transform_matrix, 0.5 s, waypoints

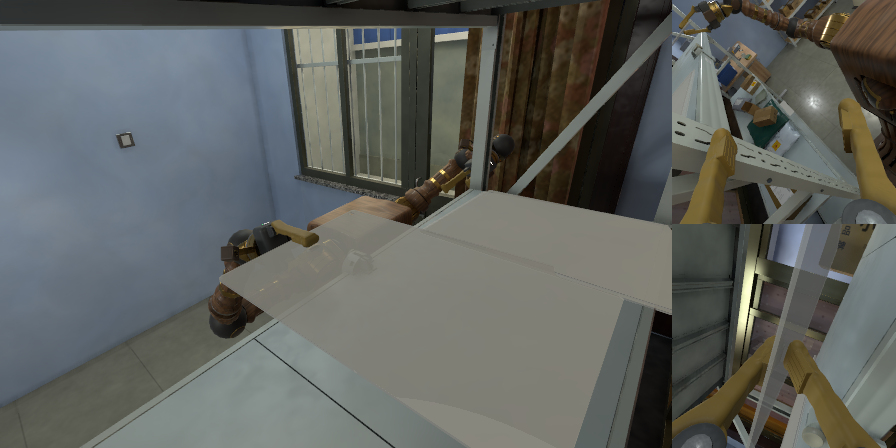R 386 -550 1371, 95 1 31, 31 0 -95, 3. L 329 82 1270, -23 -89 -39, -84 38 -39, 100. Camera 766 -863 1634, -65 64 -42, 73 68 -8
right matrix: 0.009 0.308 0.951 0.386 -1.000 0.000 0.010 -0.550 0.003 -0.951 0.308 1.371; gripper: 0.003
left matrix: -0.498 -0.837 -0.226 0.329 -0.240 0.383 -0.892 0.082 0.833 -0.390 -0.392 1.270; gripper: 0.100

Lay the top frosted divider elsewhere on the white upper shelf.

right matrix: -0.002 0.320 0.947 0.377 -1.000 -0.001 -0.002 -0.654 0.001 -0.947 0.320 1.348; gripper: 0.000
left matrix: -0.498 -0.837 -0.225 0.329 -0.240 0.383 -0.892 0.083 0.833 -0.390 -0.392 1.270
